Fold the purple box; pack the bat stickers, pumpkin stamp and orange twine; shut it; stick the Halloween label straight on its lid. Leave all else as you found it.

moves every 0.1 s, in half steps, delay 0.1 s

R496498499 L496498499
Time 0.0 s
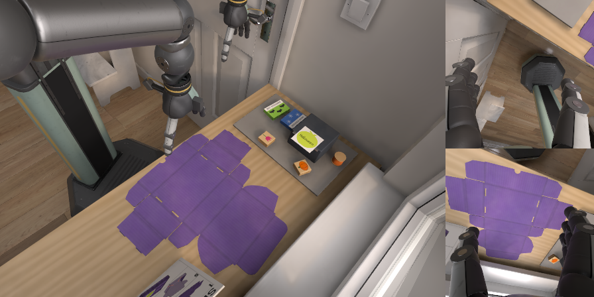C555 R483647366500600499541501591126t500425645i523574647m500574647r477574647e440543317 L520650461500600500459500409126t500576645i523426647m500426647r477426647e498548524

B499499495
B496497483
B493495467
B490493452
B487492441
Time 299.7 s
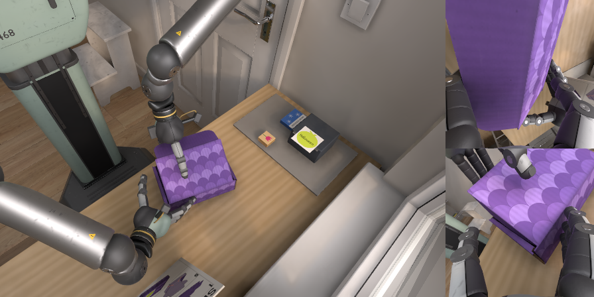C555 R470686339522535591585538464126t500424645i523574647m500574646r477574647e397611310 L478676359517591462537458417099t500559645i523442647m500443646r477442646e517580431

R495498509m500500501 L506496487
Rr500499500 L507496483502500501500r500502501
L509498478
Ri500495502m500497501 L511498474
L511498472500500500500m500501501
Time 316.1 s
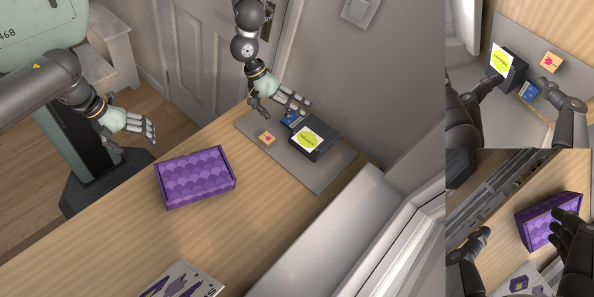C555 R447670371544590500588457518093t500444645i523555647m500554647r477555647e398585303 L552664397551582473428558538049t500535645i523397629m500468647r477399631e512578487

L498498499t500499500m500496501r500498498
Lt500503501
R496500499 Lt500502500i500499499
Lr500497497
Li500498498
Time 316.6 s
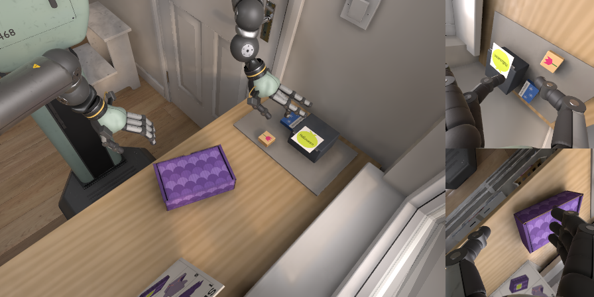C555 R447670371544590500588457518093t500444645i523555647m500554647r477555647e398585303 L552664396551582472428558539046t500533645i523399631m500469647r477400631e512578487

hold
hold
L502514494492500487500t500498500i500498498m500502500r500498498
L506530489486500472500t500497500i500499499m500504499
L506536489483498467500t500493499i500501500m500511498r500501500e497520503
L506534489483498469500t500498500i500498498m500502500r500497497e499524497
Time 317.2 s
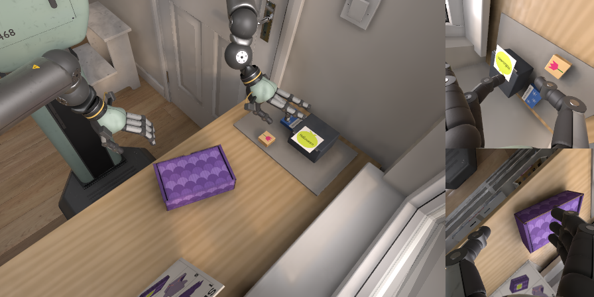C555 R447671371544590500588457518093t500444645i523555647m500554647r477555647e398586303 L554668395560573468436569534044t500532645i523400631m500470646r477400632e511581489

L508530490483500469500t500496500m500503501e499534496
L506530494485500470500m500502500r500495496e503540484
L508528494486500472500t500500501m500500501e509546467
L508528494484500472500t500497500m500503500e512556451
L511526493486500472500t500495500m500503500e509562446
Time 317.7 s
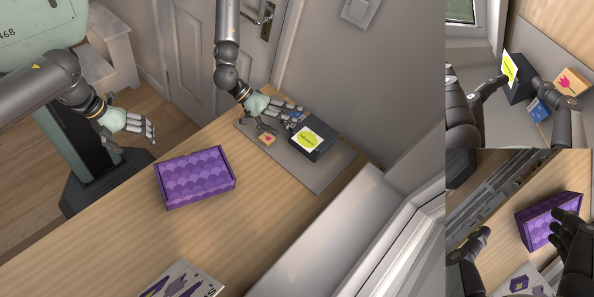C555 R447670371544590500588457518093t500444645i523555647m500554647r477555647e398585303 L557677392577550459456587523036t500528645i523400632m500475646r477399630e512589485

L518518491490500480500t500496499m500506499e502554463
L523510488495500490500t500499500m500501500e498534480
L526506490t500497500m500501500
L527504488t500497499i500498498m500504499r500501500
L529500488t500499500i500497497m500501500r500500499
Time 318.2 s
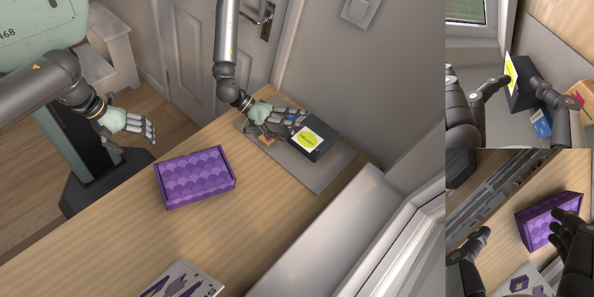C555 R447671371544590500588457518093t500444645i523555647m500554647r477555647e398585303 L563681389582538457466592517028t500524645i523400632m500479646r477398629e512600477

L527500488r500499499
Lt500496499i500498498m500506498r500501501
L503496499t500500501i500496497m500500501r500499500
Lt500499500m500502500
Lt500495499i500499499m500507498r500504503
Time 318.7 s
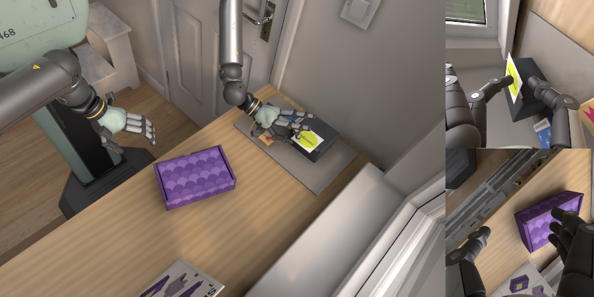C555 R447671371544590500588457518093t500444645i523555647m500554647r477555647e398585303 L568681387582538457466592517022t500522644i523400632m500482646r477398629e513600476

Lt500498500i500498498m500502500r500501500
Lt500496501m500503501r500499499
Lt500497501m500501502
Lt500496501m500503501
Lt500495500m500505500
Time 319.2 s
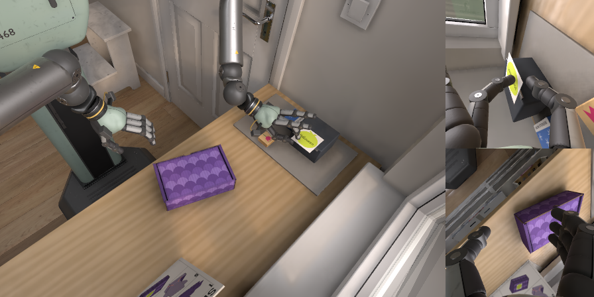C555 R447671371544590500588457518093t500444645i523555647m500554647r477555647e398585303 L568681387582538457466592517015t500518645i523397629m500486647r477397629e513600476

Lt500495500m500505500
Lt500494500m500505500
Lt500495500m500505500
Lt500495500m500505500
Lt500495500m500504500
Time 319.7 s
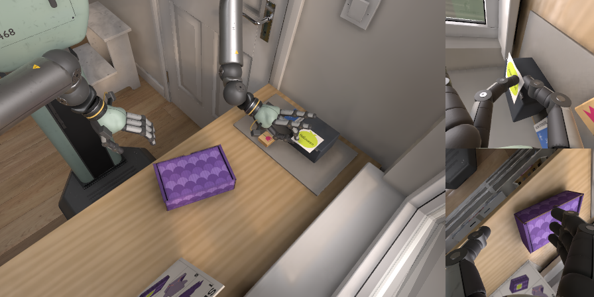C555 R447671371544590500588457518093t500444645i523555647m500554647r477555647e398585303 L568681387582538457466592517002t500512645i523397629m500492647r477397629e513600476

Lt500498499m500503499
Lt500494497i500503502m500510495r500503503
Lt500490495i500506505m500517491r500506505
Lt500488494i500506505m500520489r500506505
Li500506505m500519490r500506505
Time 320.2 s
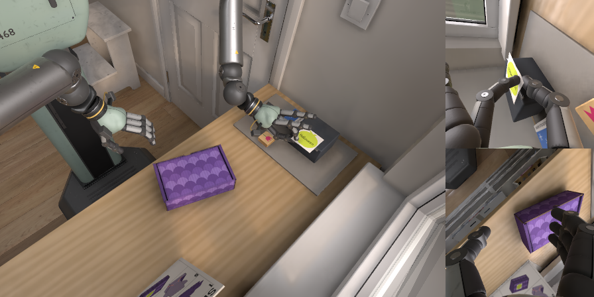C555 R447671371544590500588457518093t500444645i523555647m500554647r477555647e398585303 L568681387582538457466592517000t500509645i523401632m500494646r477400632e513600476

Lt500488495i500506505r500506505
L497496501494500506500t500489495i500507505r500506505
L499490502484498518500i500507504m500519490r500507505
L503486505477498526500i500507504
L503484505474500527500i500507504
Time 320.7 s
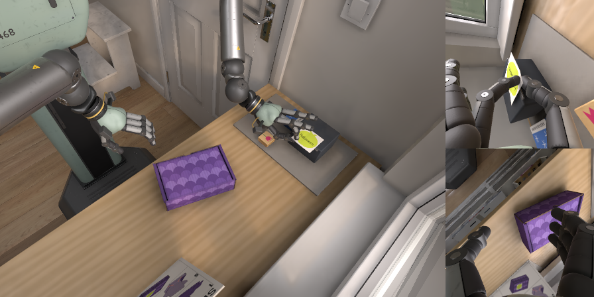C555 R447671371544590500588457518093t500444645i523555647m500554647r477555647e398585303 L568680387579541454458590510000t500508644i523411639m500495646r477409639e512598478

L504486508474500529500i500507504r500503502
L506486508474500529500i500507504r500504502
L508482509476500528500i500507503
L510480509477500526500
L512474508484500518500r500503502
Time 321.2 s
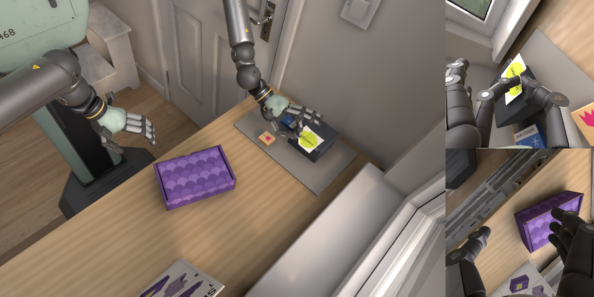C555 R447671371544590500588457518093t500444645i523555647m500554647r477555647e398585303 L570677388566548443436576490000t500508644i523420644m500495646r477415642e510593487

L513470506491500508500i500501501r500504502
L508466502504500495500
L502462501516500482500
L500454500523500476500
L498454499526500473500r500502501
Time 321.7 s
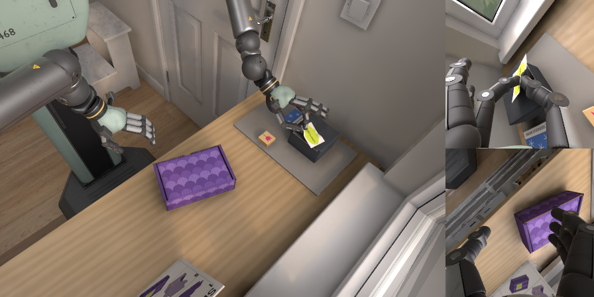C555 R447671371544590500588457518093t500444645i523555647m500554647r477555647e398585303 L573669389568548444438578491000t500508644i523422645m500495646r477419644e508589492

L496456499526500471500e504492495
L496458499524500472500e504492493
L498468499517500480500
L498484499509500490500
L496496499503500497500
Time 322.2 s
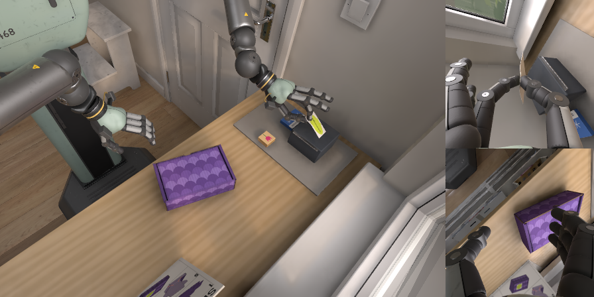C555 R447671371544590500588457518093t500444645i523555647m500554647r477555647e398585303 L573659390578542453457590508000t500508644i523422645m500495646r477421645e509587492

L497498501
L497498501
L480498498501512498500
L454498491502532494500
L439494488501546490500
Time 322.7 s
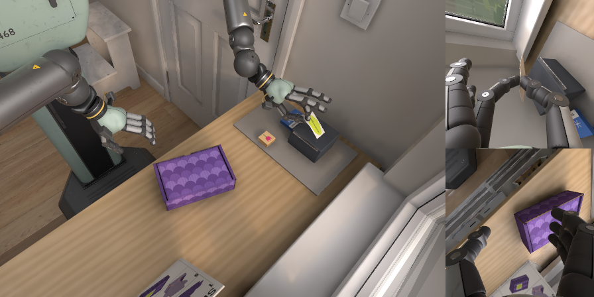C555 R447671371544590500588457518093t500444645i523555647m500554647r477555647e398585303 L570659389575541449459590512000t500508644i523422645m500495646r477421645e508587492

L433492487502550488500
L433494487501550490500
L435496485501550490500
L438496484501550490500
L438498484503550490500
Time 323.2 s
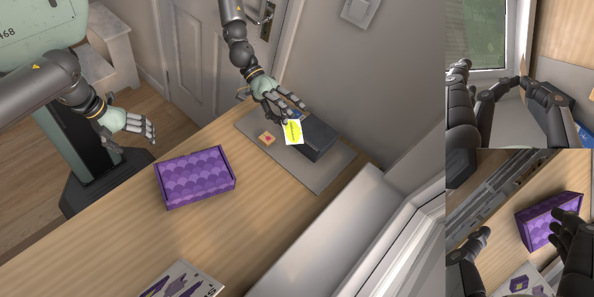C555 R447670371544590500588457518093t500444645i523555647m500554647r477555647e398585303 L552658384548537420478593529000t500508644i523422645m500495646r477421645e504585500

L435498485503550490500
L435498485503550490500
L438500484503550490500
L439502482503550490500
L439504482502546492500
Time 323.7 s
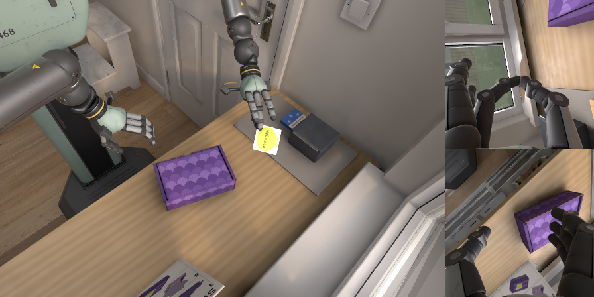C555 R447671371544590500588457518093t500444645i523555647m500554647r477555647e398585303 L535658380511536408503593537000t500508644i523422645m500495646r477421645e503584502

L435504481502544492500
L437506480502540492500
L437508480502540492500
L435510481502540492500e522506465
L435512481502540492500e524504459
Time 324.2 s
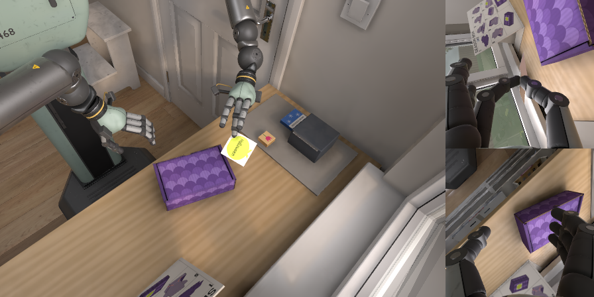C555 R447671371544590500588457518093t500444645i523555647m500554647r477555647e398585303 L517661375477539411524591533000t500508644i523422645m500495646r477421645e506585497

L437512480502540492500e526504454
L435514479502540492500
L438512478503540490500
L437514480503540490500
L435514479502540492500
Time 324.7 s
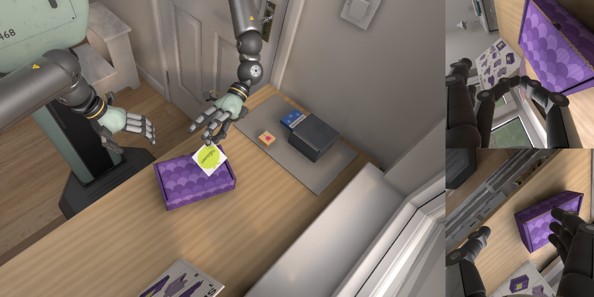C555 R447670371544590500588457518093t500444645i523555647m500554647r477555647e398586303 L500665369449544426542588523000t500508644i523422645m500495646r477421645e512586485

L435514479502538492500
L451508484502528494500
L477502493501514496500
hold
hold
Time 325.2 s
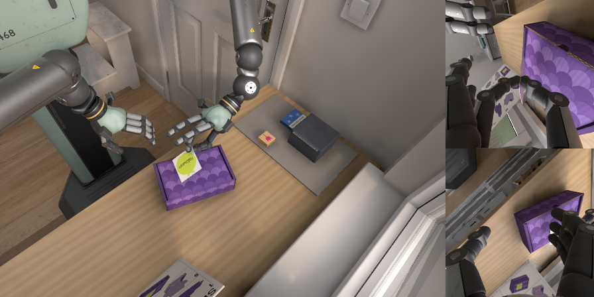C555 R447671371544590500588457518093t500444645i523555647m500554647r477555647e398585303 L488668366435547441551585512000t500508644i523422645m500495646r477421645e516587472

R497498495499498502500 L497500501
R500500460504492508500 L494508498497502497500
R505504426508484513500 L490516497492504493500
R517514415508482513500 L489518496490506491500
R535522425506484508500e451502476 L488518498490508491500
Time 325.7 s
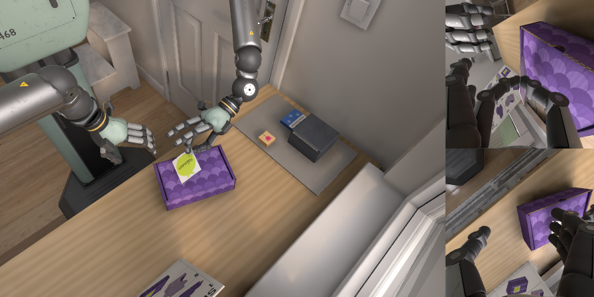C555 R448672361537593506590463524093t500444645i523555647m500554647r477555647e388586296 L487671366435547440554584508000t500508644i523422645m500495646r477421645e516588471

R544528436503486505500 L493516502492506493500
R545530445501488503500 L497516503495502496500
R540528469501492503500 L497514501
R534526492 L496510499
R532524506 L496508499
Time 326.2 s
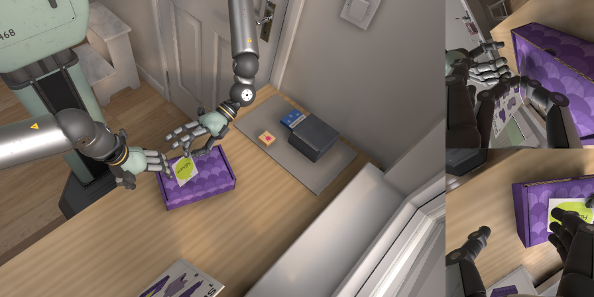C555 R459680347531594512589467532093t500444645i523555647m500554647r477555647e381588293 L486675365435547440557582502000t500508644i523422645m500495646r477421645e517590470

R528522511 L497508501
R515512507 L497504501
hold
R497498501
hold
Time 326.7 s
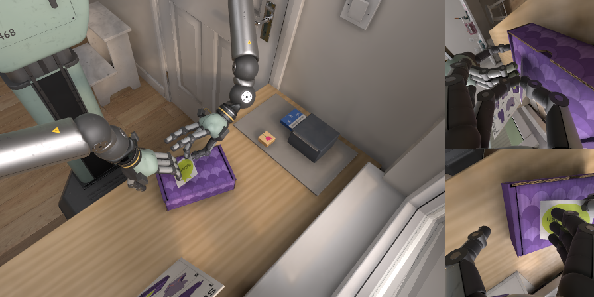C555 R464684349531594511589467532093t500444645i523555647m500554647r477555647e387591297 L486677365435547440557582502000t500508644i523422645m500495646r477421645e517591469

hold
hold
R500508500
R502516501501500498500
R502518501
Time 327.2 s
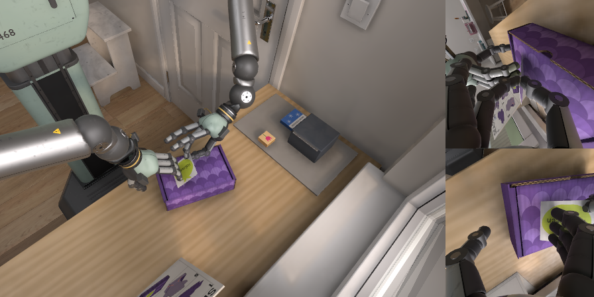C555 R465685349532594511589466532093t500444645i523555647m500554647r477555647e387592297 L486677365435547440557582502000t500508644i523422645m500495646r477421645e517591469

R500516500
R501512503
R499508502
R497506501r500499500
Rm500499500
